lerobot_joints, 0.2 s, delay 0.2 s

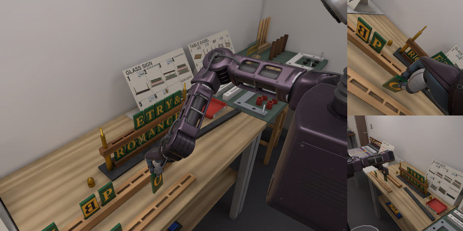R joints 91 12 -121 112 42 -76 121, 458 24 130, 0 0 -100, 100 -9 0, 4, tips 12 28 105, 20 43 106, 6 46 105, -9 35 47, -18 35 43. Torso joints 798. Base. Camera 85 403 729, 50 -65 -58, -80 -60 -1
{"j1.pos": 91.2, "j2.pos": 12.4, "j3.pos": -121.4, "j4.pos": 111.5, "j5.pos": 42.3, "j6.pos": -76.3, "j7.pos": 121.1, "grip.pos": 5, "thumb_x.pos": 12.3, "thumb_y.pos": 28.3, "thumb_z.pos": 104.6, "index_x.pos": 20.2, "index_y.pos": 43.1, "index_z.pos": 105.8, "middle_x.pos": 5.7, "middle_y.pos": 46.0, "middle_z.pos": 105.1, "ring_x.pos": -8.8, "ring_y.pos": 35.3, "ring_z.pos": 46.9, "little_x.pos": -18.2, "little_y.pos": 34.9, "little_z.pos": 42.7, "t1.pos": 798.0, "forward.pos": 0.0, "left.pos": 0.0, "turn_left.pos": 0.0}

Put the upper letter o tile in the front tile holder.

{"j1.pos": 89.7, "j2.pos": 7.7, "j3.pos": -124.8, "j4.pos": 113.5, "j5.pos": 40.9, "j6.pos": -78.6, "j7.pos": 128.4, "grip.pos": 0, "thumb_x.pos": 15.7, "thumb_y.pos": 40.3, "thumb_z.pos": 100.6, "index_x.pos": 19.2, "index_y.pos": 40.3, "index_z.pos": 104.2, "middle_x.pos": 5.3, "middle_y.pos": 42.2, "middle_z.pos": 103.3, "ring_x.pos": -9.0, "ring_y.pos": 35.5, "ring_z.pos": 46.7, "little_x.pos": -17.6, "little_y.pos": 34.1, "little_z.pos": 43.3, "t1.pos": 798.5, "forward.pos": 0.2, "left.pos": 0.0, "turn_left.pos": 0.0}
